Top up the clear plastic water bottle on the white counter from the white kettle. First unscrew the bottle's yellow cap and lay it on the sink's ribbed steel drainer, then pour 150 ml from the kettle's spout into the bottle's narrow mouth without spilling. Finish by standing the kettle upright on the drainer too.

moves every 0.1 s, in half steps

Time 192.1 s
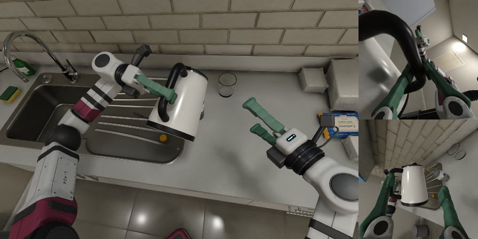C559 R536603312452523585532595493100e537606213 L489593322586507449490405471013e408610303

hold
hold
hold
hold
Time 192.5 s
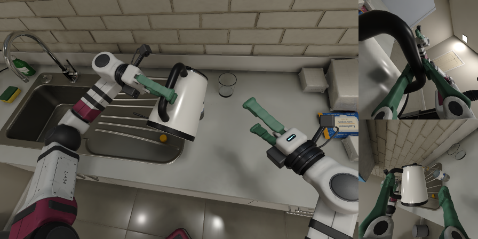C559 R536603312452523585532595493100e537606213 L489593322586507449490405471013e408610303

hold
hold
hold
hold
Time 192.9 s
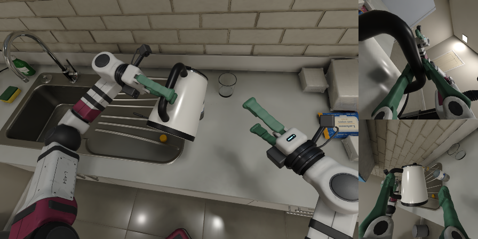C559 R536603312452523585532595493100e537606213 L489593322586507449490405471013e408610303

hold
hold
hold
hold
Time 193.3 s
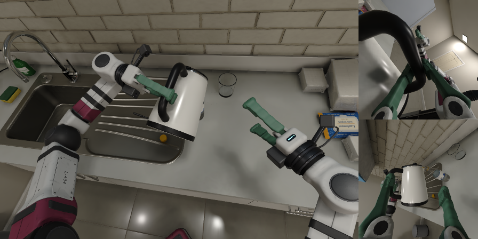C559 R536603312452523585532595493100e537606213 L489593322586507449490405471013e408610303

hold
hold
hold
hold
